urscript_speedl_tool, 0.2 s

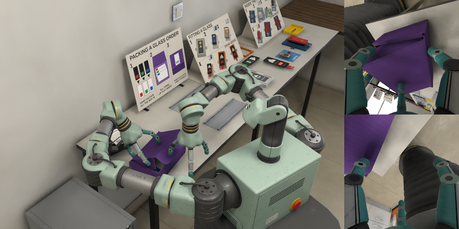R 64 997 1054, 0 100 0, 88 -1 -48, 142, tips 0 -82 146, 71 41 146, -71 41 146. L -108 1035 1135, 50 86 -5, -81 49 33, 123, tips 0 70 147, 61 -35 147, -59 -35 147. Base. Camera 1134, 0 60 80, 100 0 0

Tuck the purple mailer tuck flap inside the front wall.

speedl(in_tool([0.003, -0.039, 0.040, 0.00, 0.00, 0.00]), a=5) # right
rq_move(0) # right
set_thumb([0.000, 0.000, 0.000]) # right
set_index([0.000, 0.000, 0.000]) # right
set_middle([0.000, 0.000, 0.000]) # right
speedl(in_tool([-0.004, 0.001, -0.001, 0.02, -0.02, -0.02]), a=5) # left
rq_move(33) # left
set_thumb([0.000, 0.000, 0.000]) # left
set_index([0.000, 0.000, 0.000]) # left
set_middle([0.000, 0.000, 0.000]) # left
set_base([0.000, 0.000, 0.00])
